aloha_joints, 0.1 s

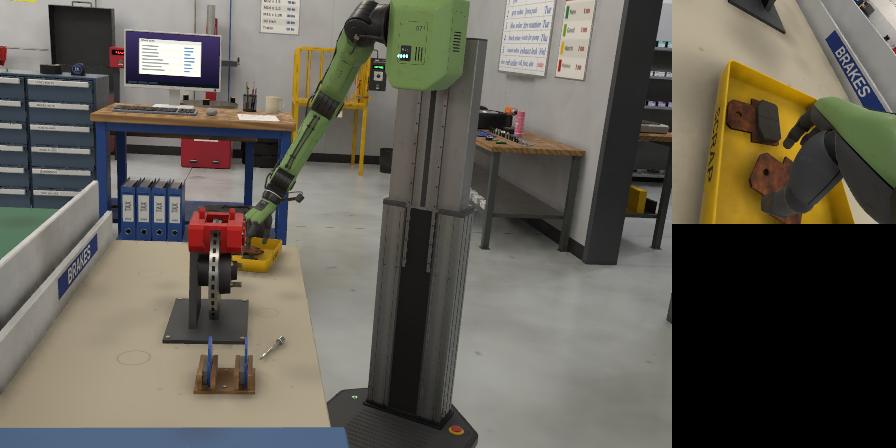R joints -37 34 57 13 34, 113 -485 49, -2 -14 -99, 99 -13 0, 41, tips 15 9 124, 15 84 126, 6 44 67, -10 41 59. Torso joints 937. Base. Camera 1859 726 679, -85 -45 -25, -48 87 6
[-0.648, 0.592, 0.997, 0.228, 0.586, 0.42, 0.015, 0.009, 0.124, 0.015, 0.084, 0.126, 0.006, 0.044, 0.067, -0.010, 0.041, 0.059, 0.937, 0.000, 0.000, 0.000]

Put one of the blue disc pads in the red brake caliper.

[-0.788, 0.704, 1.188, 0.184, 0.765, 0.44, 0.015, 0.007, 0.124, 0.015, 0.086, 0.125, 0.006, 0.044, 0.073, -0.010, 0.041, 0.064, 0.937, 0.000, 0.000, 0.000]
